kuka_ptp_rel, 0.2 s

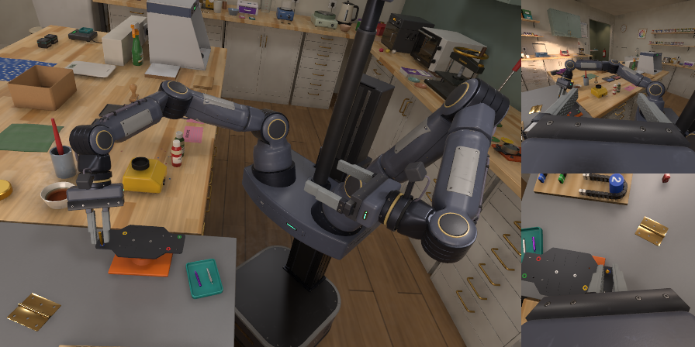R joints 20 65 60 52 -51 70 -42, 687 -121 89, 23 44 -87, 89 -46 0, 15. L joints 61 4 34 101 58 104 64, 358 215 341, 6 -100 -7, -100 -6 -3, 110. Torso joints 496. Camera 848 453 702, -62 -52 -59, -71 69 14

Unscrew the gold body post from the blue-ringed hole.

R: PTP_REL {A1 -0.57, A2 -5.75, A3 -6.49, A4 10.54, A5 -5.49, A6 -10.75, A7 27.84}
L: PTP_REL {A1 -0.04, A2 0.01, A3 0.03, A4 -0.01, A5 0.01, A6 -0.05, A7 0.04}
